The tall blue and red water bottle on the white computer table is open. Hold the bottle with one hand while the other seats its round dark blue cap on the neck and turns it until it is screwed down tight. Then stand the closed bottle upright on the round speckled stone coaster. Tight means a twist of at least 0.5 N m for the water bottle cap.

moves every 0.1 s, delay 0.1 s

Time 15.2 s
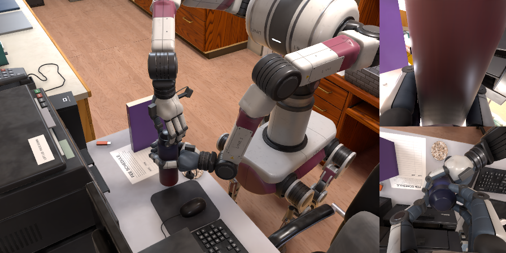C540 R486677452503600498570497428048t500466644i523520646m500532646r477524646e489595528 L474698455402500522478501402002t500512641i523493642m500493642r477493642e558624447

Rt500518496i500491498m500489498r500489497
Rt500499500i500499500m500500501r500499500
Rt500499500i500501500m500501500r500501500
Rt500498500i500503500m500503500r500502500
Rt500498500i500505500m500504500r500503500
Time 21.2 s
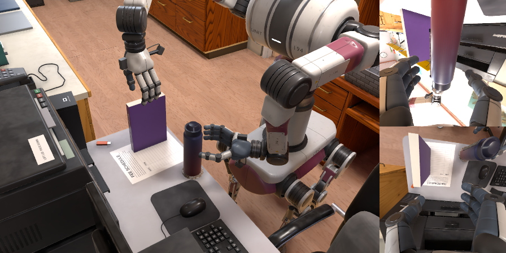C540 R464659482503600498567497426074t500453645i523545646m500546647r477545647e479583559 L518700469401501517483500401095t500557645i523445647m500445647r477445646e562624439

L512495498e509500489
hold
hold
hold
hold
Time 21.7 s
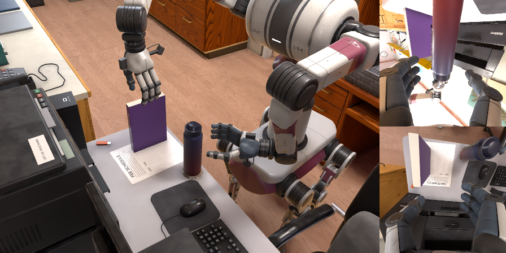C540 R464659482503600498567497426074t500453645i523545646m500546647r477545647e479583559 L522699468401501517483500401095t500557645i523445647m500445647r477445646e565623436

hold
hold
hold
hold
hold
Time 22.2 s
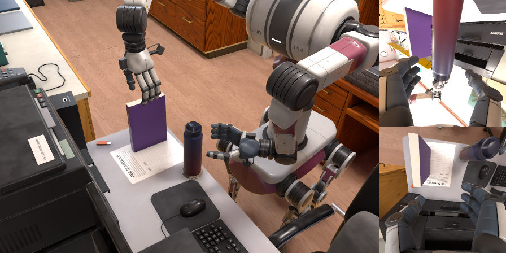C540 R464659482503600498567497426074t500453645i523545646m500546647r477545647e479583559 L522699468402501517483500402095t500557645i523445647m500445647r477445646e565623436

hold
hold
hold
hold
hold
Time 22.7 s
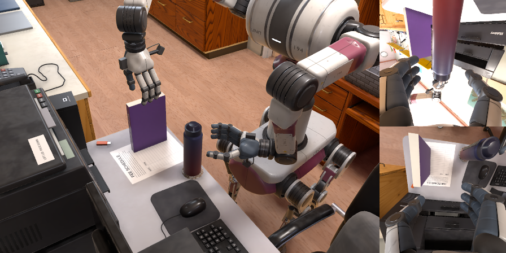C540 R464659482503600498567497426074t500453645i523545646m500546647r477545647e479583559 L522699468402501517483500402095t500557645i523445647m500445647r477445646e565623436

hold
hold
hold
hold
hold
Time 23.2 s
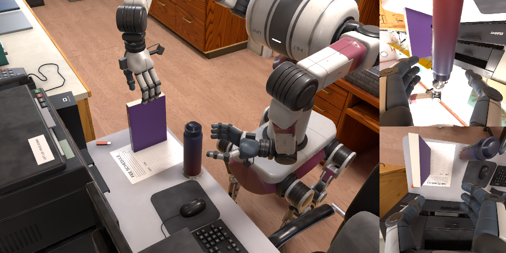C540 R464659482503600498567497426074t500453645i523545646m500546647r477545647e479583559 L522699468402501517483500402095t500557645i523445647m500445647r477445646e565623436

done
